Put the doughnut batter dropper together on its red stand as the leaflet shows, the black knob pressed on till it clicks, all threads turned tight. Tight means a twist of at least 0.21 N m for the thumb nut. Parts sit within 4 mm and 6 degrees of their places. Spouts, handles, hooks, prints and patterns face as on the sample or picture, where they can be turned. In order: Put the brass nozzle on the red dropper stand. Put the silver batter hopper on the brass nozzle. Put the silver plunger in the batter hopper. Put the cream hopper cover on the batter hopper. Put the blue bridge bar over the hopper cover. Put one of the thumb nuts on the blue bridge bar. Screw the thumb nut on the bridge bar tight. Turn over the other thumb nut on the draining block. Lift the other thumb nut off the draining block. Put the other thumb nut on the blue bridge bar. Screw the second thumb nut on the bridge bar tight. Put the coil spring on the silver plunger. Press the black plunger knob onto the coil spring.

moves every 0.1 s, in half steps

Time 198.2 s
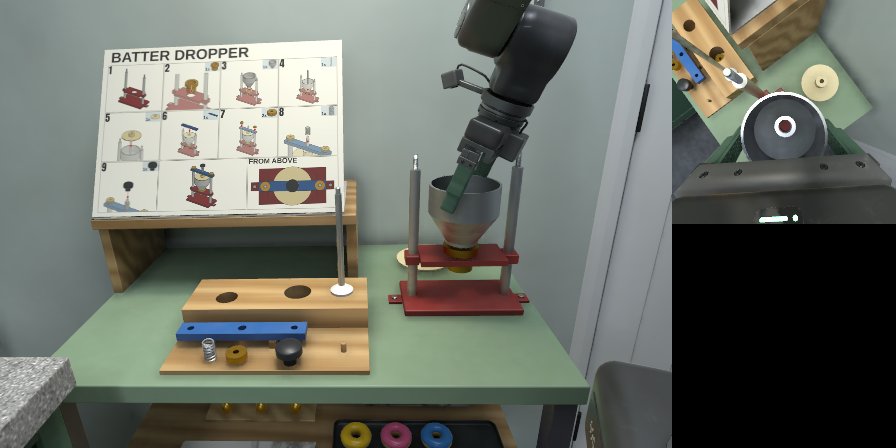C521 R545555412471594520555500584104e559426344

R500506498
hold
hold
R500498498500500500510
hold
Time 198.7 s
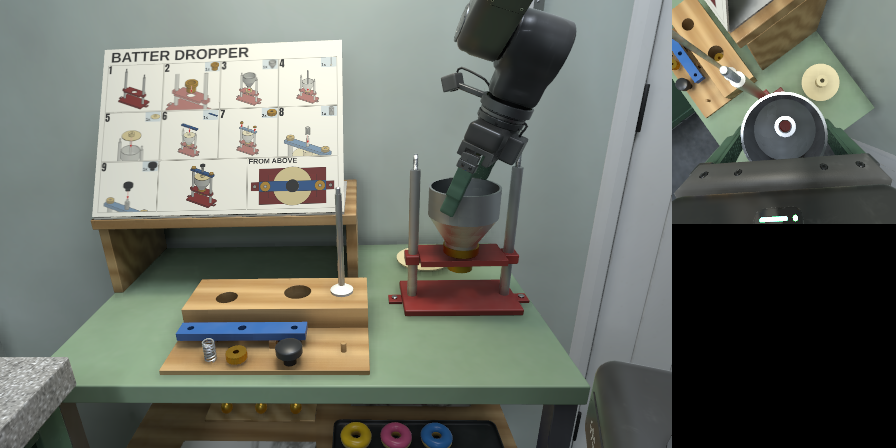C521 R545556412471594519555500584105e559426345

hold
hold
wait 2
R500484498
R500468498
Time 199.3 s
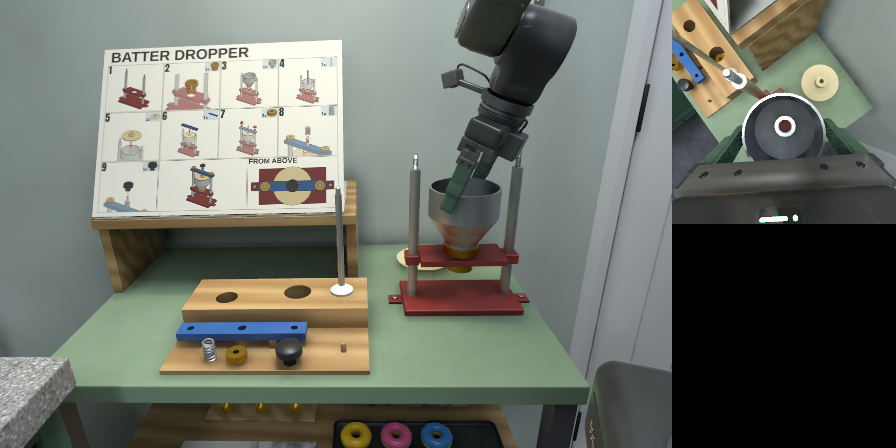C521 R545555412471594519555500584110e559426344

R498446496500502500500
R494432496500504500460
R473426486500508500460
R450430474500512500460
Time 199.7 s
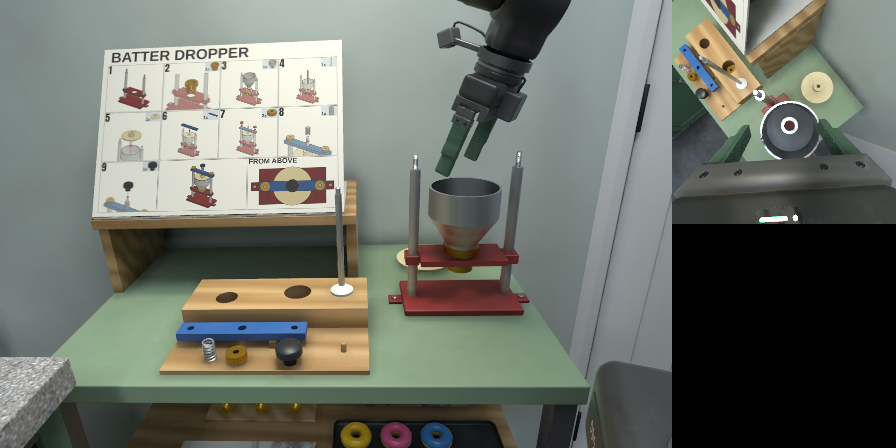C521 R541539410472594521559500581086e560420333

R430444467500514500460
R420462464500514500460
R414480464500514500473
R410492466500514500500
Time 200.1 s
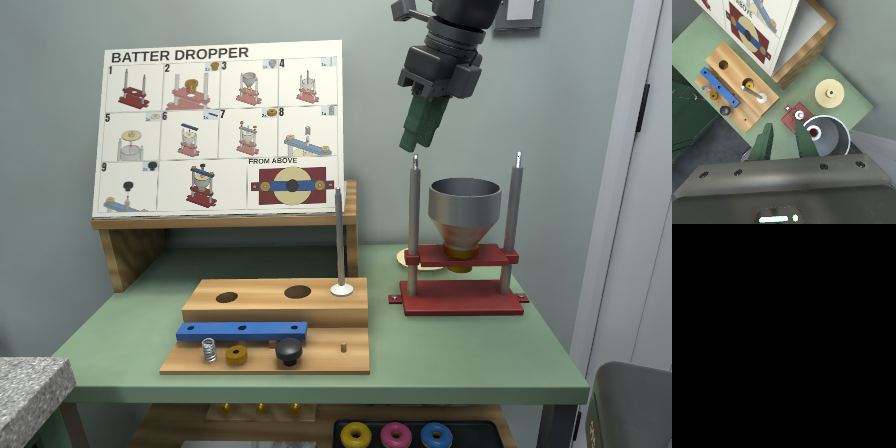C521 R524532403475594524567500574030e556417321

R408504470500512502500
R409516476500512502500
R421532485500512502500
R436542494502512502500
